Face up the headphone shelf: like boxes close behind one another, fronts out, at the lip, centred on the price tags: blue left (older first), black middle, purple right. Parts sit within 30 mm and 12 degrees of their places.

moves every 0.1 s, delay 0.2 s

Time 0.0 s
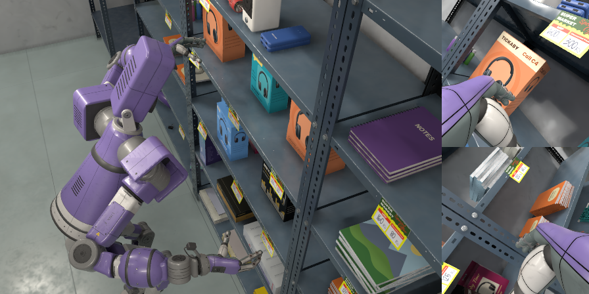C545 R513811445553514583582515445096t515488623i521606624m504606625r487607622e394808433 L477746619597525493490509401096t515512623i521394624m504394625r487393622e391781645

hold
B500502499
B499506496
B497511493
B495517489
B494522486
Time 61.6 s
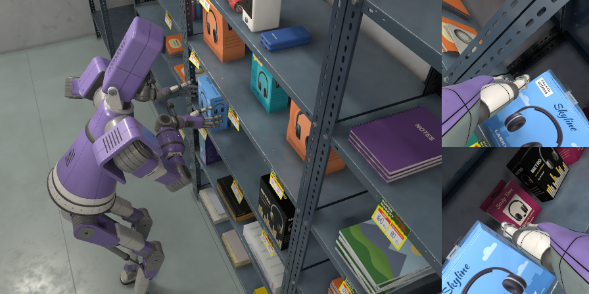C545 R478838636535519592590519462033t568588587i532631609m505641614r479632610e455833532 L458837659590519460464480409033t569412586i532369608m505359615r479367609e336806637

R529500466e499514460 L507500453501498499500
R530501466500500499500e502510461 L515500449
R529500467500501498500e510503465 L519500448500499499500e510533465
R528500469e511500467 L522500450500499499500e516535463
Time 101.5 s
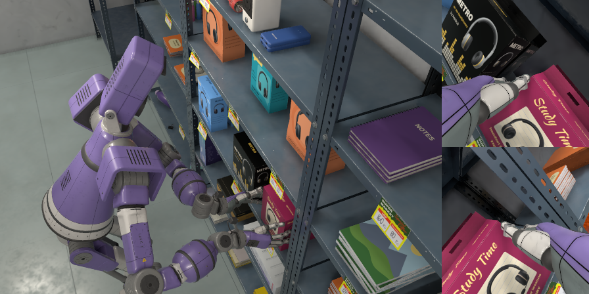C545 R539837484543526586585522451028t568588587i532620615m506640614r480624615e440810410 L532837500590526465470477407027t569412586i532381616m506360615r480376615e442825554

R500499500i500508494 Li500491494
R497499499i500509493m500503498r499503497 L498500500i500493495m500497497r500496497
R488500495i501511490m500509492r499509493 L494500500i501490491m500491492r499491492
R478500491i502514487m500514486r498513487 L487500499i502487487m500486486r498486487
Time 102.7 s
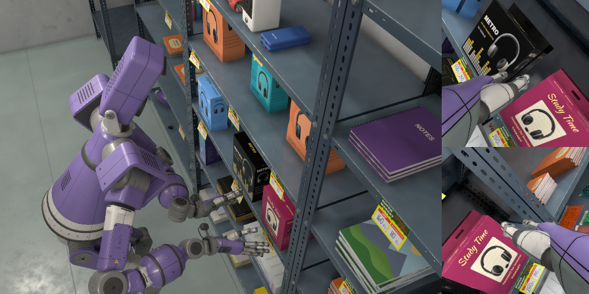C545 R512837477543527586585522452048t568588587i534645595m506657597r477646596e409805407 L507837494590526465470477407049t569412586i534354593m506343598r477353595e428835553

L490500496e488506495
R498501500500500500500
hold
R500500500
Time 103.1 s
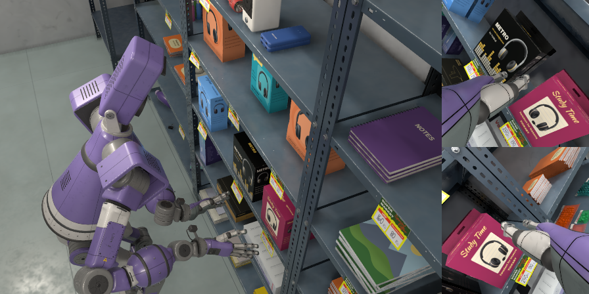C545 R506837476542527587585522452048t568588587i534645595m506657597r477646596e404803408 L499837492590526465470477407049t569412586i534354593m506343598r477353595e422838550

hold
hold
hold
hold
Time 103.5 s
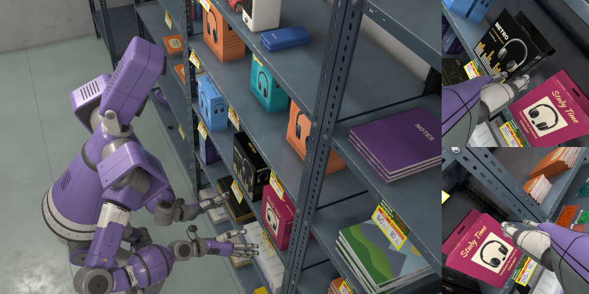C545 R506837476543527587585522452048t568588587i534645595m506657597r477646596e404803408 L500837492590526465470477407049t569412586i534354593m506343598r477353595e422838550

hold
hold
hold
hold
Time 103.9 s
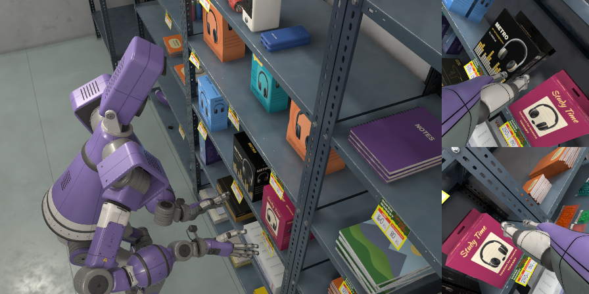C545 R506837476543527587585522452048t568588587i534645595m506657597r477646596e404803408 L500837492590526465470477407049t569412586i534354593m506343598r477353595e422838550

done
